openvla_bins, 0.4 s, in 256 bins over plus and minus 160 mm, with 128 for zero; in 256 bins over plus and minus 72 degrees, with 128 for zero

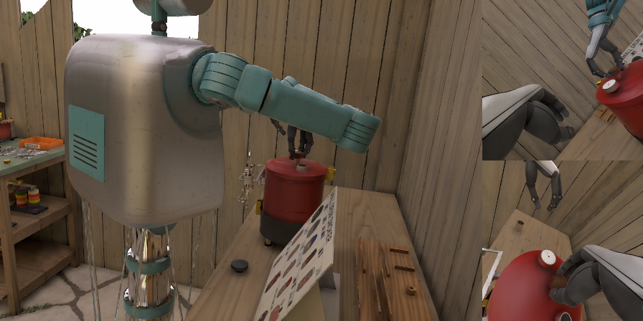R 177 -24 1216, -7 96 28, 72 -15 68, 26, tips 15 27 124, 21 67 125, 4 68 125. L 170 -113 1414, 38 92 0, -78 32 54, 21, tips 15 -29 125, 21 -64 125, 4 -65 125. Base. Camera 1401, 6 -96 -27

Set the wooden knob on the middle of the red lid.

128 128 128 129 107 121 73 126 117 130 129 137 130 128 132 129 128 128 128 128 128 128 56 128 128 128 128 128 128 128 128 128 128 128 128
